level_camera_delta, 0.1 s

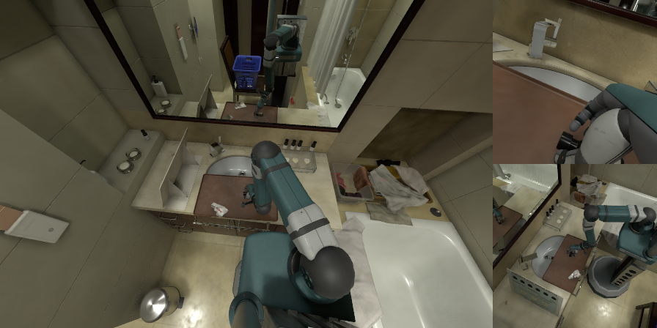R -6 945 441, -41 89 19, 8 -17 98, 18, tips 15 23 124, 15 70 125, 6 43 74. Base. Head 8 55. Camera 1755, 0 82 57, 100 0 0

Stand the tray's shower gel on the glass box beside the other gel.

R497506501500499500495t500504500i500495500m500500500 B500500500 E500500
